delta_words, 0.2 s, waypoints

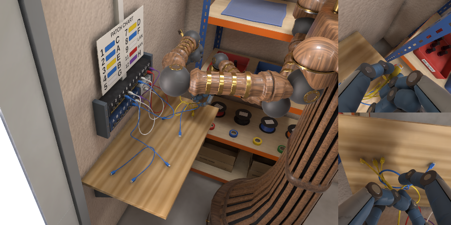R 227 1086 1340, -25 97 7, -87 -19 -46, 0, tips 0 20 149, 23 0 179, 0 18 170, -23 0 179. L 155 885 1443, 7 76 64, 29 -63 72, 0, tips 0 -21 146, 15 1 181, 0 24 105, -12 -1 181. Base. Camera 1254, 3 66 75, 100 -5 0

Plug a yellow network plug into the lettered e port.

R left 4 down 4 near 2 tipaway 0t500500503i500500500m500485491r500500500 L away 1 cw 1t500495494i485500492m500501506r513500493 B500500500
